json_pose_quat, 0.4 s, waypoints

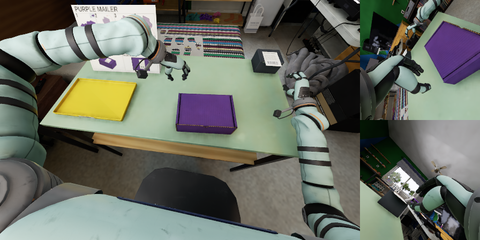R 613 -362 111, 87 4 -50, 50 1 87, 27, tips 12 20 104, 18 59 105, 4 59 105. L 511 95 166, 21 0 -98, -26 96 -5, 33, tips 13 -17 105, 17 -62 106, 4 -62 106. Base. Head 10 52. Camera 156 13 502, 46 11 -88, 17 -98 -3
{"right": {"position": [0.613, -0.362, 0.111], "rotation": [0.345, 0.602, 0.623, 0.363], "gripper": 0.027, "thumb": [0.012, 0.020, 0.104], "index": [0.018, 0.059, 0.105], "middle": [0.004, 0.059, 0.105]}, "left": {"position": [0.511, 0.095, 0.166], "rotation": [0.106, -0.132, 0.986, -0.012], "gripper": 0.033, "thumb": [0.013, -0.017, 0.105], "index": [0.017, -0.062, 0.106], "middle": [0.004, -0.062, 0.106]}, "base": [0.000, 0.000, 0.000], "head": [0.176, 0.906]}

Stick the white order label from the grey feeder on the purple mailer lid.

{"right": {"position": [0.732, -0.358, 0.082], "rotation": [0.346, 0.604, 0.621, 0.361]}, "left": {"thumb": [0.013, -0.016, 0.105], "middle": [0.004, -0.062, 0.105]}}
